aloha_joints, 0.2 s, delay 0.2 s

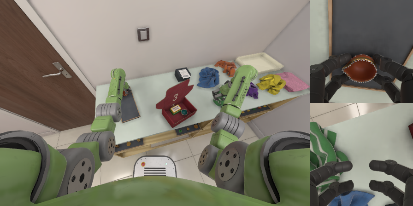R joints 32 12 60 35 50 -130 -74, 541 -466 145, 10 0 -99, 0 100 0, 24, tips 18 -21 131, 18 20 130, -18 20 130, -18 -21 131. L joints 5 31 28 32 26 -98 -34, 673 268 32, 15 9 -98, -52 86 0, 35, tips 19 26 147, 18 -25 147, -18 -25 147, -18 27 146. Torso joints 728. Base. Head 0 57. Camera 104 -1 761, 54 0 -84, 0 -100 0
[0.087, 0.545, 0.482, 0.554, 0.445, -1.707, -0.587, 0.28, 0.019, 0.026, 0.147, 0.018, -0.025, 0.147, -0.018, -0.025, 0.147, -0.018, 0.027, 0.146, 0.557, 0.217, 1.055, 0.617, 0.874, -2.263, -1.299, 0.19, 0.018, -0.021, 0.131, 0.018, 0.020, 0.130, -0.018, 0.020, 0.130, -0.018, -0.021, 0.131, 0.728, 0.000, 0.000, 0.000, 0.001, 1.001]

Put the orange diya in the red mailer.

[0.087, 0.545, 0.482, 0.554, 0.445, -1.707, -0.587, 0.14, 0.019, 0.018, 0.145, 0.018, -0.013, 0.144, -0.018, -0.013, 0.144, -0.018, 0.017, 0.144, 0.557, 0.217, 1.055, 0.617, 0.874, -2.263, -1.299, 0.20, 0.018, -0.020, 0.131, 0.018, 0.019, 0.130, -0.018, 0.019, 0.130, -0.018, -0.021, 0.131, 0.728, 0.000, 0.000, 0.000, 0.000, 1.001]
